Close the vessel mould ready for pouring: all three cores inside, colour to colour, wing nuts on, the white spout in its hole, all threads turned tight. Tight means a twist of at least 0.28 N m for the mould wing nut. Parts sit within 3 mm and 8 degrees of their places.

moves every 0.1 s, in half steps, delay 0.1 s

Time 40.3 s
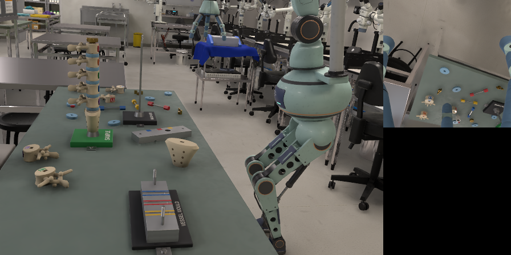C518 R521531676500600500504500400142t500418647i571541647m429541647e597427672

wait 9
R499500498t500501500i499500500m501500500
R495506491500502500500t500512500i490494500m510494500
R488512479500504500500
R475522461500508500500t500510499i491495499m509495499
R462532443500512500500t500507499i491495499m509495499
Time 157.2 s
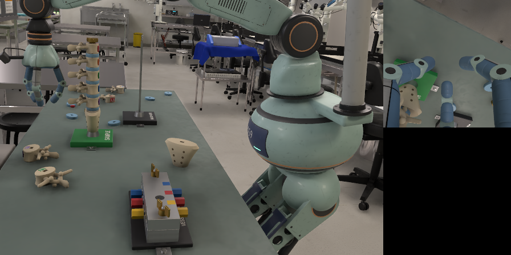C518 R404570504500600500491500600038t500473647i523514647m476513647e487485513

R516500610500506500500
R516498610502506499500
R514498598502506499500
R510500561
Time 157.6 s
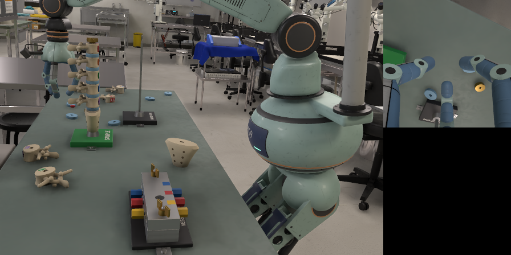C518 R407569528500600500496500600038t500473647i523514647m476513647e489480524

R503500520
hold
hold
R507500548500504500500
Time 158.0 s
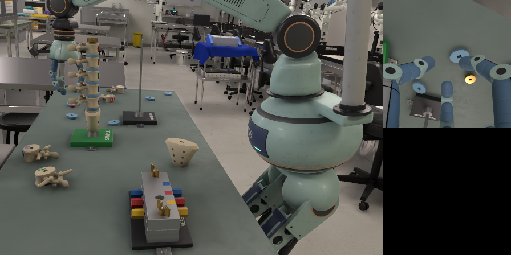C518 R408570536500600500497500600038t500473647i523514647m476513647e489479528

R513500594500506500500
R517500612500506500500
R516500607500506500500
R517500609500506500500
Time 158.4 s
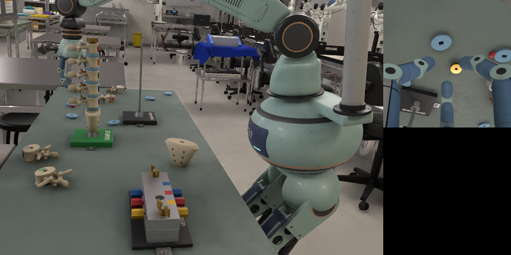C518 R411569556500600500501500600038t500473647i523514647m476513647e491479539

R516502607500506500500
R516510607500506500500
R514520598500506500500
R510534571
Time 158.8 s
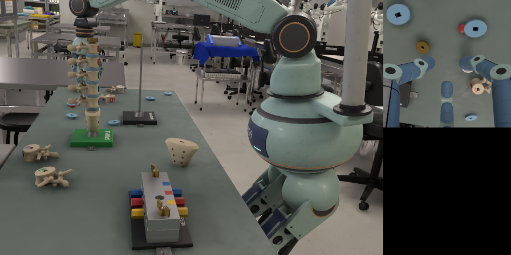C518 R413570576500600499505501600038t500473647i523514647m476513647e491483548

R508544542503502500500
R503538520503502500500
R501526507
R500512500
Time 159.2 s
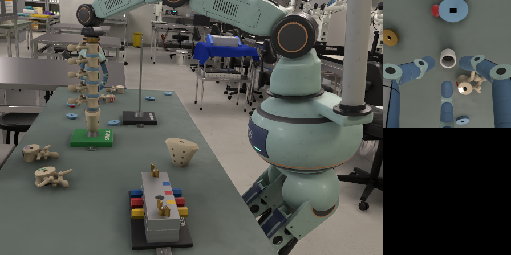C518 R415578588500600500508500600038t500473647i523514647m476513647e491491555

hold
R499500498
hold
hold
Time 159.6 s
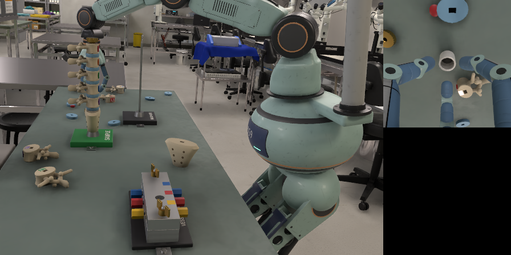C518 R415580588500600500508500600038t500473647i523514647m476513647e491492555

R503506500
R503512500
R504520502
R504530502
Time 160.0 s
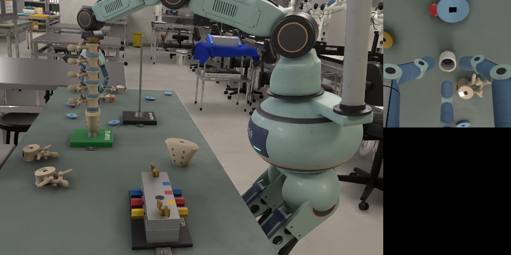C518 R415581588500600500508500600038t500473647i523514647m476513647e491492555

R503532500
R500528500
R500520500498500501500
R500512500
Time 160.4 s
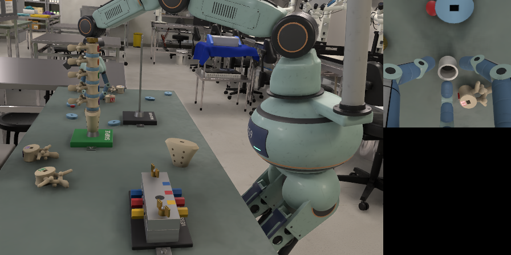C518 R416588588500600500508500600038t500473647i523514647m476513647e490495555

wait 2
R500500500
hold
Rt500505500i496497500m505497500
hold
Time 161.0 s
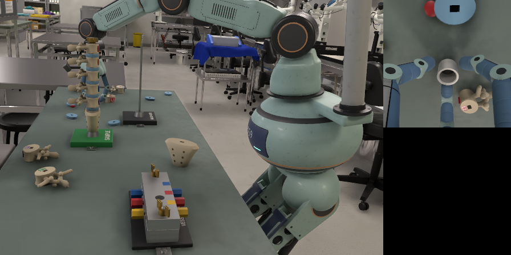C518 R416589588500600500508500600037t500474647i523513647m477513647e490496555

Rt500505500i496497500m505497500
Rt500505500i495497500m505497500
Rt500505500i495498500m505497500
Rt500505500i495498500m506497500
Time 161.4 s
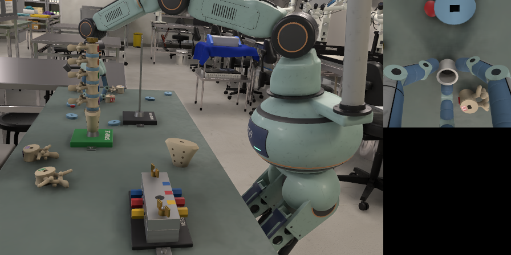C518 R416589588500600500508500600025t500479647i518510647m482510647e490496555

Rt500502499i497498498m504498498
Rt500505497i492495496m508495495
Rt500509495i488493493m512493492
Rm512493494
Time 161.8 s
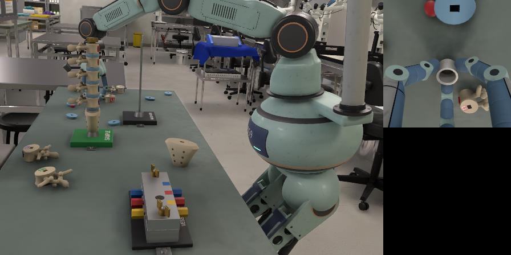C518 R416589588500600500508500600023t500480647i518509647m484509647e490496555

R500498500
R500486500m511494495
R500470500
R499444496i489494495
